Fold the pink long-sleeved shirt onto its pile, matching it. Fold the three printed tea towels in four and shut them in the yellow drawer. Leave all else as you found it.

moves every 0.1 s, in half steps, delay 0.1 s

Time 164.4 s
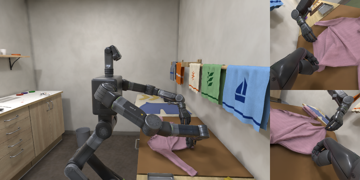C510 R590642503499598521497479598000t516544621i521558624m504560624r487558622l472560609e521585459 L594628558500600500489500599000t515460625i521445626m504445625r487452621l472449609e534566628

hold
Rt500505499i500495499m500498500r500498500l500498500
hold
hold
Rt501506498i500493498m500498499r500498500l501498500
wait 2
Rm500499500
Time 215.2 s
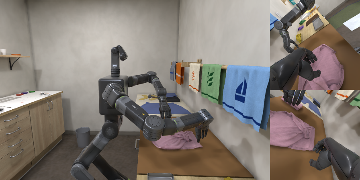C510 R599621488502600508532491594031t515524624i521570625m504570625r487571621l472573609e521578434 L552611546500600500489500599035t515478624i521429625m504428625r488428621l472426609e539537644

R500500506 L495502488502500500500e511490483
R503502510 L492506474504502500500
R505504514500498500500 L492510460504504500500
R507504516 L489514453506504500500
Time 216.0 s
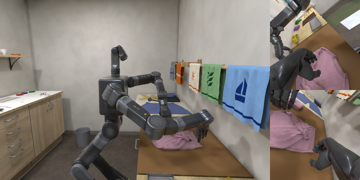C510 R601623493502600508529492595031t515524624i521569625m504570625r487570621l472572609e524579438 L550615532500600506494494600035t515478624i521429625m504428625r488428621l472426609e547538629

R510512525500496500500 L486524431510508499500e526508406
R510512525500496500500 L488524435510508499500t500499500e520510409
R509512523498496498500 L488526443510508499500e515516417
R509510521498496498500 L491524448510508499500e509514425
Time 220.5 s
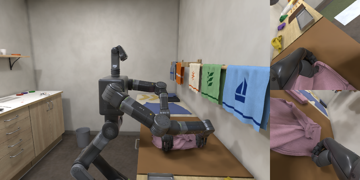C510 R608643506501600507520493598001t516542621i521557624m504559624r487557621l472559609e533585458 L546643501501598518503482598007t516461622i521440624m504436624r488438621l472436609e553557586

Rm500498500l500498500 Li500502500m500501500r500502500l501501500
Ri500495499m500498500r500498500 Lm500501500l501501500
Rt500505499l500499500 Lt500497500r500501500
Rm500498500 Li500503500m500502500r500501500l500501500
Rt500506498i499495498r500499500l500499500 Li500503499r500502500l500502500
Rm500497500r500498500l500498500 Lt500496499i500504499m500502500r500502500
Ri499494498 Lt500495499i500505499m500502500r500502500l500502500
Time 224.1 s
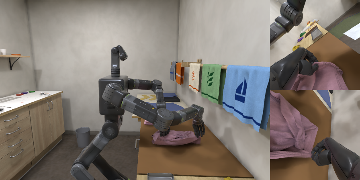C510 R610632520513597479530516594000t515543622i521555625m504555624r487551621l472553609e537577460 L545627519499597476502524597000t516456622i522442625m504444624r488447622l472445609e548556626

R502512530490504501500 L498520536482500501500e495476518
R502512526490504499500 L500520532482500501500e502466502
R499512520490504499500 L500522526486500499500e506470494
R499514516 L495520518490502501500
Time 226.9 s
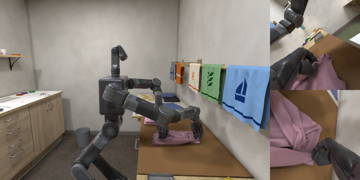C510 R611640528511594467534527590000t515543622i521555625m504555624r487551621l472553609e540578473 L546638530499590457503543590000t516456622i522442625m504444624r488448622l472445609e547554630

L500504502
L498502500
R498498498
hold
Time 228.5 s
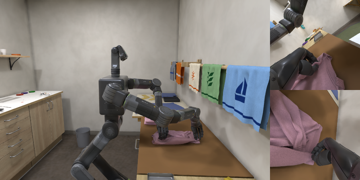C510 R611640528511594467535527590000t515541623i521556625m504555625r487554621l472556610e540578473 L546639530499590457503543590001t515459623i521443625m504443624r488445622l472443609e547555630

R498496502t500495500i500503500m500503500r500503500 L500496502t500505501i500497500m500498500r500498500l500497500
R498494502t500494500i500505500m500506500r500506500l501506500 L500496502t500506500i500495500m500495500r500495500l500494500
R498494502t500499500i500502500m500501500r500502500l501503500 L498494502t500501500i500499500m500498500r500498500l500498500
R498492504502500500500t500495500i500505500m500505500r500506500l500505500 L498492502502498500500t500504500i500495500m500495500r500494500l500495500
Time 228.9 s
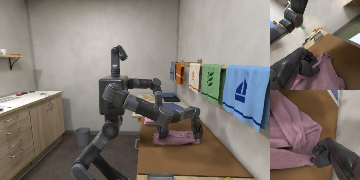C510 R611640528511594467535527590014t515532624i521561625m504561625r487561621l472563609e540578474 L546639531499590457502543590014t515468625i521439625m504439625r488439622l472437609e547554630

R498488504506498500500t500499500i500501500m500501500r500501500l500501500 L498488504506498500500t500501500i500499500m500499500r500499500l500499500
R496480504508498500500t500496500i500504500m500505500r500505500l500505500 L496482504508498500500t500505500i500495500m500495500r500495500l500496500
R496476506510498499500t500499500i500501500m500501500r500501500l500501500 L498476504510498499500t500501500i500499500m500499500r499500500l501500500
R497470508510498499500t500495500i500505500m500505500r500505500l500505500 L496472506510498499500t500505500i500496500m500495500r500495500l500495500
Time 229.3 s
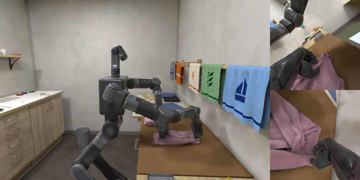C510 R611638529511595470534525591021t515529624i521565625m504565625r487565621l473567609e540578473 L546637532500592460502540592021t515471625i521435625m504435625r488435622l472433609e546553632

R498466508508498500500t500499500i500501500m500501500r500500501l500500499 L498468508510496501500t500500499i501500500m500500501r500499500l500499500
R496464506508498500500t500496500i500504500m500504500r500504500l500504500 L499466510510496501500t500504500i500496500m500496500r500496500l500495500
R496466504508498502500t500497500 L499468512510498499500r500497500l500497500
R494468498508500501500 L497470514508498500500
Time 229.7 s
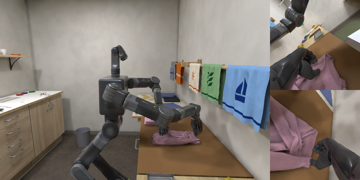C510 R611633531512596476533519593027t515526624i521568625m504568625r487568622l472570609e540577471 L546632534500594466499534594026t515474624i521432625m504432626r487431622l473430609e544550636

R492468497508498503500 L499472518508496500500
R487468491506498504500 L503472524508496502500
R483468487506498506500 L506472530508496502500
R475468482506498506500 L510472535506496500500
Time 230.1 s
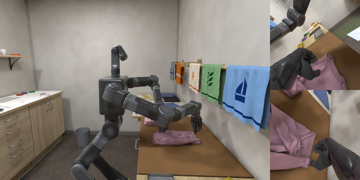C510 R610627531510598481531515594032t515523624i521570625m504570625r487571621l472573609e540576468 L546627538500596471497529596032t515476625i521430625m504429625r487429622l473427609e542545640

R471466478506498506500 L511472541506496500500e497396476
R469468478506498504500e489492459 L513472543506496500500e494402474
R469470480506500504500 L515474541506498500500e487428489
R469474480504500504500 L512478539506498502500e481462513
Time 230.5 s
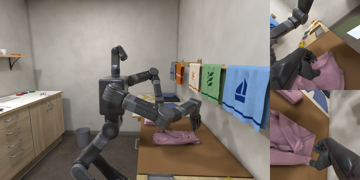C510 R605621528507599485530512595032t515523624i521570625m504570625r487571621l472573609e538575461 L549622545502597475495525597032t515476625i521430625m504429625r487429622l472427609e542527636

R469476484504500506500 L512482537506498502500e478482527
R471478484504498506500 L514482537506496502500e476488532
R471480484504498504500 L514482537e476492532
R467480482504498504500 L516482539506498500500e474494534
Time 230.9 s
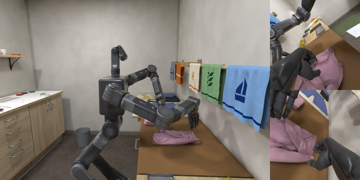C510 R600617524505599488529510595032t515523624i521570625m504570625r487571621l472573609e536574455 L552618553501598478493522597032t515476625i521430625m504429625r487429622l472427609e537522641

R461476478506498504500 L521482545506496500500e470498538
R457478479506498506500 L525482547508496500500e470498536
R457480483506498506500 L525484547508496502500e474494528
R459484489506498506500 L525486541508496502500e481494517
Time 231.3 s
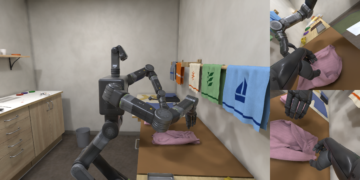C510 R593613521503600491528508596032t515523624i521570625m504570625r487571621l472573609e533574448 L556615561502598481491519598032t515476625i521430625m504429625r487429622l472427609e532522648

R461490490506498506500 L524492535508496502500e487496513
R464494494 L526494526506496500500e491504513
R464498500 L526496524e491512515
R466498502500498502500 L527498522502496500500e493518514
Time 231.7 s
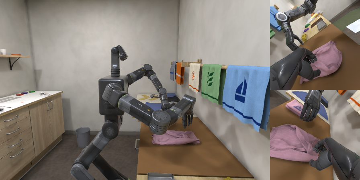C510 R585611519500600495526505596032t515523624i521570625m504570625r487571621l472573609e529575443 L561613568502599486489514598032t515476625i521430625m504429625r487429622l472427609e529521651

R464498502 L527500522e495524514
R464498502498498502500 L531498522502496500500e495524514
R464498502498498500500 L531500520r500501500e497524512
R464500502 L533500520502498500500e499528510
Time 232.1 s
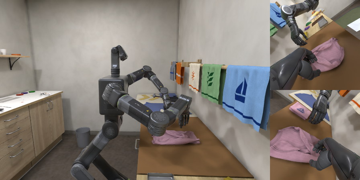C510 R579611520499600495525505597032t515523624i521570625m504570625r487571621l472573609e527575440 L567613573502599487487513598032t515476625i521430625m504429625r487429622l472427609e527525654

R466498502500498500500 L535500518502498500500e500528508
R466498504500498500500 L539500518e502530506
R464496504i500501500m500501500l500501500 L541502517502496500500e504530504
R464498504498498500500 L541504515e508530500
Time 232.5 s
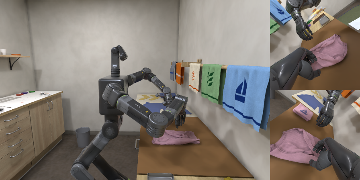C510 R573611520499600494524506597032t515523624i521570625m504570625r487571621l472573609e525576438 L574614577502599488485512598032t515477625i521430625m504429625r487430622l472427609e527530656

R464498506 L543504515502496500500e510530497
R464500506498496502500 L545506513e515528491
R464498506 L545506511502498500500i500501500m500501500l500501500
R464498508 L547508509502498500500
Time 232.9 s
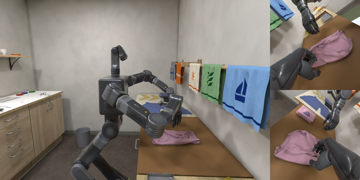C510 R566611521499600493523507597033t515523624i521571625m504571625r487571621l472574609e524576436 L583615580502599489483511598032t515477625i521430625m504429625r487430622l472427609e529536656

R465498510500498500500 L549508507502496500500
R463498512 L548512505
R463498512498498500500 L550512505
R465498512498498500500 L550516503502498500500
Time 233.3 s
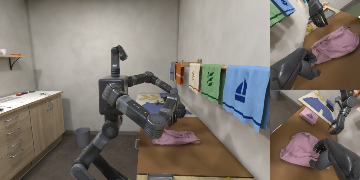C510 R560611523499600493521507597033t515523624i521571625m504571625r487571621l472574609e523577436 L592617582501600490481510598031t515477625i521430625m504430625r487430622l472428609e533539652

R465498514 L550516501502496500500
R475498512500498500500 L536512498
R486498505
hold
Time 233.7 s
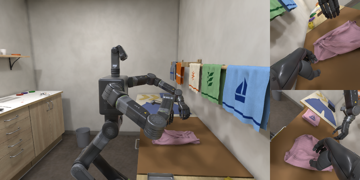C510 R554611526499600492520508598033t515523624i521571625m504571625r487571621l472574609e523578436 L601621582501600491480509598031t515477625i521431625m504430625r487430622l472428609e538543646

L498498500
hold
hold
hold
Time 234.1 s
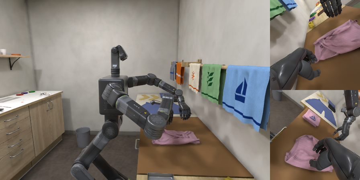C510 R553611526499600492520508598033t515523624i521571625m504571625r487571621l472574609e523578436 L602621582501600491480509598031t515477625i521431625m504430625r487430622l472428609e538543646

hold
R498498498
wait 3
R497502510 L500498496
R495506520498498500500 L503500492t500499500
R494512534 L505504488502502500500
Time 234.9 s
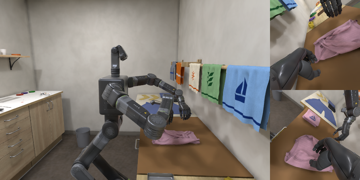C510 R553611527499600492520508598033t515523624i521571625m504571625r487571621l472574609e523578436 L602621582501600491480509598031t515477625i521431625m504430625r487430622l472428609e538543646

R492514541496496500500 L507506486502504500500
R491516551496496500500 L509506483
R489518557496494500500 L511508481500504498500
R490522561496494500500 L511510479500504498500
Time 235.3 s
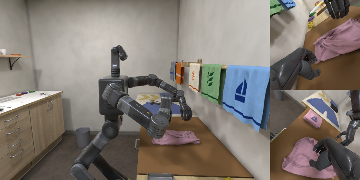C510 R552614535498599489517511598033t515523624i521571625m504571625r487571621l472574609e527580443 L604622579501600492482508598030t515476625i521431625m504430625r487430622l472428609e540544643

R490522563496494500500 L511512477500504500500
R492524561496494500500 L511510477500504500500
R494524559496494500500 L511512477500504500500m500501500r500501500l500501500
R493524555496494500500 L511514479502504500500
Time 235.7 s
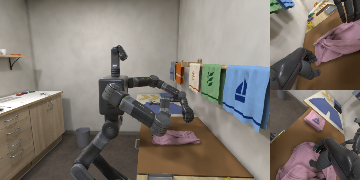C510 R551619547498599486513514598033t515523624i521571625m504571625r487571621l472574609e532582454 L606625575501600492484508598030t515476625i521431625m504430625r487430622l472428609e543547638

R495522548496494500500 L509514481502504500500
R497524544496496500500 L509512481502504498500
R498524540 L507514482500506498500
R500524540 L507514484
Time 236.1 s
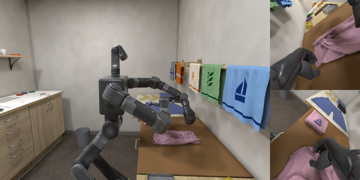C510 R551624556498599483510517598033t515523624i521571625m504571625r487571621l472574609e535584465 L609628572501600493487507599030t515476625i521431625m504431625r487431622l472429609e546550633

R500522538 L505514484500504500500t500499500
R500522536 L505514488502504500500i500501500
R500522532 L503514488502506500500
R500522526 L501514490
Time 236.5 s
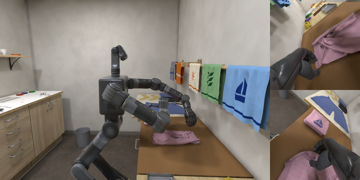C510 R551629564498598483510517598033t515523624i521571625m504571625r487571621l472574609e535587472 L610631570501600493490507599029t515475625i521431625m504431625r487431622l472429609e547553629

R499522522 L501516490
R499522514 L502516492500502500500
R498522508 L502516492
R498520502 L500516492
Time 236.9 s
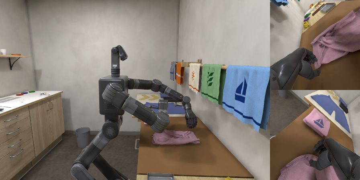C510 R551634568498599483510517598033t515523624i521571625m504571625r487571621l472574609e535589477 L611635568501600493492507599029t515475625i521431625m504431625r487431622l472429609e548556626

R498520500 L500516492
R500520500 L500518494
R498520500 L500518494
R498518500 L498518496
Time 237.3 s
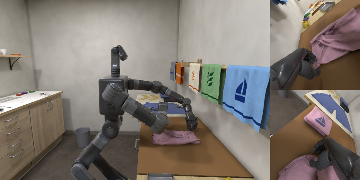C510 R551638568498599483510517598033t515523624i521571625m504571625r487571621l472574609e534590477 L611639567500600493492507599028t515475625i521431625m504431625r487431622l472429609e549559623

R498516498 L498516496
R500512498 L498514496
R498510498 L500512496
R498508498 L500508498
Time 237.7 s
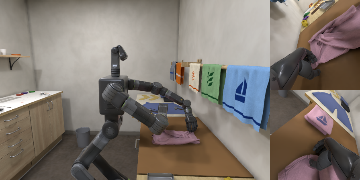C510 R551641568498599483510517598033t515523624i521571625m504571625r487571621l472574609e533592477 L611642567500600493492507599028t515475625i521431625m504431625r487431622l472429609e549562621

R498508498 L498506498
hold
hold
L498504498
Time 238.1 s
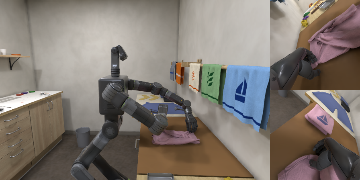C510 R551642569498599483510517598033t515523624i521571625m504571625r487571621l472574609e533592478 L611643567501600493492507599028t515475624i521431625m504431625r487431622l472429609e549562621

hold
Ri500501501
Rt500501500r500497500l500496500 Lt500498500r500505500l500505500
Rt501506499i500499500m500498500r500495500l500495500 Lt500493499i500503500m500501500r500506500l500506500
Rt501511498i500496499m500497499l500495500 Lt501488497i500506499m500503499
Rt501514497i500494499m500496499r500497500l500497500 Lt501485496i500507498m500504499
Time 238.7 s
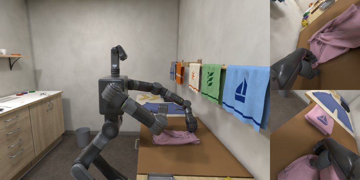C510 R551642569498599484510517598029t515526624i521570625m504570625r487568621l472570609e533592478 L611643567501600493492507599025t515473624i521433625m504432625r487435622l472433609e549562621

Rt501511497i500494499m500496499r500498500l500498500 Lt499503500i500499500m500501500r500497500l500497500
Rt499492502i500502501m500500501r500503500l500503500 Lt499509502
Ri500505501 Li500495502
Ri500506502m500502501 Lt499507502m500499501
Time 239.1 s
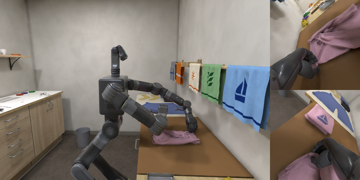C510 R551642568498599483510517598019t516532623i521565624m504567625r487567621l472569610e532593477 L611643566501600493492507599019t515468623i521434625m504434625r487433622l472432609e549563621

Rt500498500i500502501m500499500r500499500l500499500 Lt500503501i500499500r500503500l500503500
Rt500501500m500499500 Lt500497500i500503499m500501500r500506500l500505500
Rt500502500i500501500m501500500r500495500l500495500 Lt501493498i500506498m500503499l500505500
Rt500506499i500499500m500499500r500497500l500497500 Lt501489497i500507498m500504499
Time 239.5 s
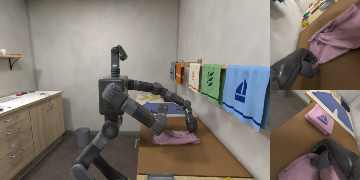C510 R551642568498599483510517598025t515527624i521566625m504567625r487567621l472569610e532592477 L611643566501600493492507599020t515469623i521434625m504434625r487437622l472435609e549563621

Rt501510498i500496499m500498499 Lt501490497i500506499
Rt501514496i500494498m500497499r500497500l501497500
Ri500494499m500497499r500496500l501496500 Lt500497500i500503500m500502500r500501500l500501500
Lt500498500r500502500l500502500
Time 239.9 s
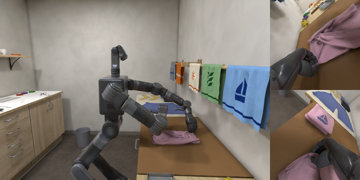C510 R551643568498599483510517598010t516538622i521561624m504565624r487563621l472565610e532593478 L611643566501600493492507599005t516459620i521440624m504437624r487439622l472437609e549563621

Ri500498500m500498500l500498500 Lt500498500i500503500m500502500
Rt500503500i500497499m500498500r500498500l500498500 Lt500497499i500503499m500502499r500502500l500503500
Li500503499m500503499r500502500
Rm500498500r500498500 Li500503499m500502500
Rt501504499i500496499m500498500r500498500l500498500
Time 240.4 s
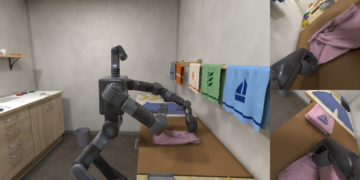C510 R551643568498599483510517598004t516541621i521559624m504562624r487560621l473562610e532593478 L611643566501600493492507599001t516457621i521442624m504440624r488442622l472440609e549563621

Lr500501500
Rm500498500 Lt500497499i500503499m500501500l500501500
Rt500505499i499495499r500499500l500499500 Li500504499
Rr500499500 Lr500501500
Rm500499500r500498500l500498500 Lm500501500
Rt501506498i500494499m500498500 Lt500496499
Rr500498500 Lm500501500l501501500
Ri500493498l500499500
